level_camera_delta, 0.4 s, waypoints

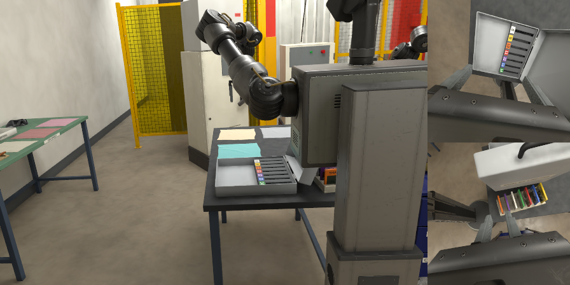R 608 282 1288, -58 82 -1, -1 0 100, 29. L 124 272 1449, 0 100 0, 100 0 -4, 110. Base. Camera 662, -2 31 95, 100 6 0

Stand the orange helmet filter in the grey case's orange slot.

R479664495500493500500 L500500500 B500500500
